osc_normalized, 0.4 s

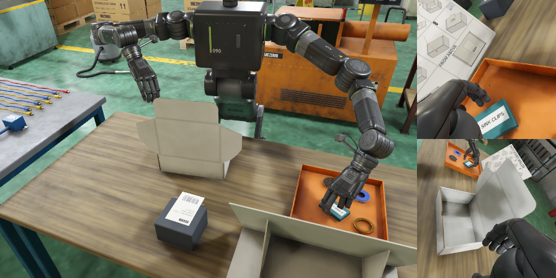R 361 -228 245, 0 0 -100, 62 78 0, 47, tips 15 16 124, 21 78 125, 4 78 125, -12 78 122, -27 81 109. L 563 450 32, 0 0 -100, -77 64 0, 66, tips 15 -6 124, 24 -87 125, 6 -88 125, -10 -40 66, -22 -39 59. Base. Camera 1300 259 778, -78 -23 -59, -25 97 -4

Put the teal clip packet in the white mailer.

[-0.001, -0.001, 0.000, 0.000, 0.000, 0.000, 0.03, 0.000, 0.000, 0.000, 0.000, 0.000, 0.000, 0.000, 0.000, 0.000, 0.000, 0.000, 0.000, 0.000, 0.000, 0.000, -0.002, -0.003, -0.082, 0.000, 0.000, 0.000, -0.38, 0.000, 0.000, 0.000, 0.000, 0.000, 0.000, 0.000, 0.000, 0.000, 0.000, 0.000, 0.000, 0.000, 0.000, 0.000, 0.000, 0.000, 0.000]
